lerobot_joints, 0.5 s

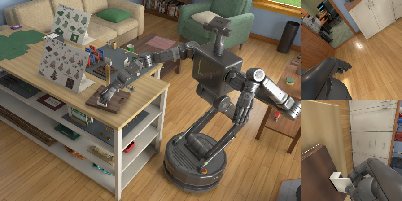R joints 79 28 -68 66 37 -67 -18, 708 -268 81, 26 -65 -72, 77 59 -25, 0, tips 15 39 124, 24 53 125, 6 53 125, -10 43 56, -22 42 50. L joints 112 101 -58 135 88 -108 57, 277 429 293, 0 0 -100, -86 -50 0, 96, tips 15 12 123, 21 -106 124, 4 -106 125, -13 -107 122, -28 -104 102. Torso joints 233. Base. Camera 1300 1058 1183, -47 -64 -60, -83 55 7
{"right_j1.pos": 78.6, "right_j2.pos": 28.3, "right_j3.pos": -68.0, "right_j4.pos": 65.8, "right_j5.pos": 37.3, "right_j6.pos": -67.1, "right_j7.pos": -18.1, "right_grip.pos": 0, "right_thumb_x.pos": 14.8, "right_thumb_y.pos": 39.5, "right_thumb_z.pos": 124.1, "right_index_x.pos": 23.8, "right_index_y.pos": 53.3, "right_index_z.pos": 125.1, "right_middle_x.pos": 6.1, "right_middle_y.pos": 53.0, "right_middle_z.pos": 125.1, "right_ring_x.pos": -10.3, "right_ring_y.pos": 43.1, "right_ring_z.pos": 55.5, "right_little_x.pos": -22.2, "right_little_y.pos": 41.6, "right_little_z.pos": 50.5, "left_j1.pos": 112.0, "left_j2.pos": 100.6, "left_j3.pos": -58.4, "left_j4.pos": 134.6, "left_j5.pos": 88.0, "left_j6.pos": -108.4, "left_j7.pos": 57.5, "left_grip.pos": 100, "left_thumb_x.pos": 15.0, "left_thumb_y.pos": 12.0, "left_thumb_z.pos": 123.1, "left_index_x.pos": 21.1, "left_index_y.pos": -105.7, "left_index_z.pos": 124.2, "left_middle_x.pos": 4.0, "left_middle_y.pos": -106.2, "left_middle_z.pos": 125.3, "left_ring_x.pos": -12.6, "left_ring_y.pos": -106.9, "left_ring_z.pos": 121.5, "left_little_x.pos": -28.1, "left_little_y.pos": -104.4, "left_little_z.pos": 102.2, "t1.pos": 232.8, "forward.pos": 0.0, "left.pos": 0.0, "turn_left.pos": 0.0}

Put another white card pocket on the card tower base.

{"right_j1.pos": 72.9, "right_j2.pos": 36.0, "right_j3.pos": -63.2, "right_j4.pos": 74.9, "right_j5.pos": 37.6, "right_j6.pos": -57.9, "right_j7.pos": -12.4, "right_grip.pos": 0, "right_thumb_x.pos": 15.7, "right_thumb_y.pos": 48.6, "right_thumb_z.pos": 120.7, "right_index_x.pos": 22.8, "right_index_y.pos": 49.2, "right_index_z.pos": 123.5, "right_middle_x.pos": 5.7, "right_middle_y.pos": 47.2, "right_middle_z.pos": 122.2, "right_ring_x.pos": -10.6, "right_ring_y.pos": 42.6, "right_ring_z.pos": 56.0, "right_little_x.pos": -21.8, "right_little_y.pos": 41.5, "right_little_z.pos": 50.4, "left_j1.pos": 112.0, "left_j2.pos": 100.6, "left_j3.pos": -58.4, "left_j4.pos": 134.6, "left_j5.pos": 88.0, "left_j6.pos": -108.4, "left_j7.pos": 57.4, "left_grip.pos": 100, "left_thumb_x.pos": 15.0, "left_thumb_y.pos": 12.0, "left_thumb_z.pos": 123.1, "left_index_x.pos": 21.1, "left_index_y.pos": -105.7, "left_index_z.pos": 124.2, "left_middle_x.pos": 4.0, "left_middle_y.pos": -106.2, "left_middle_z.pos": 125.3, "left_ring_x.pos": -12.6, "left_ring_y.pos": -106.9, "left_ring_z.pos": 121.5, "left_little_x.pos": -28.2, "left_little_y.pos": -104.4, "left_little_z.pos": 102.2, "t1.pos": 232.8, "forward.pos": -0.2, "left.pos": -0.1, "turn_left.pos": 0.0}
